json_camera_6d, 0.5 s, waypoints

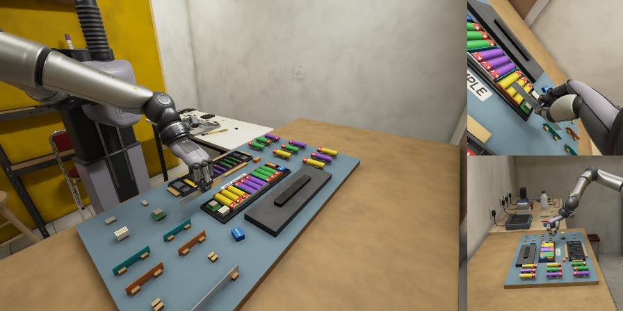R -67 69 485, 11 92 39, 72 19 -67, 0, tips 13 35 104, 21 44 105, 5 45 105, -9 36 47. Base. Camera 350, -4 -90 -44
{"arm": {"position": [-0.067, 0.069, 0.485], "rotation": [0.687, -0.352, 0.636, 0.718, 0.194, -0.668], "gripper": 0.000, "thumb": [0.013, 0.035, 0.104], "index": [0.021, 0.044, 0.105], "middle": [0.005, 0.045, 0.105], "ring": [-0.009, 0.036, 0.047]}, "base": [0.000, 0.000, 0.000]}

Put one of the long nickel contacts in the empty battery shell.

{"arm": {"position": [-0.063, 0.031, 0.594], "rotation": [0.686, -0.353, 0.636, 0.719, 0.197, -0.667], "gripper": 0.000, "thumb": [0.014, 0.046, 0.099], "index": [0.019, 0.038, 0.102], "middle": [0.004, 0.040, 0.102], "ring": [-0.008, 0.035, 0.048]}, "base": [0.000, 0.000, 0.000]}
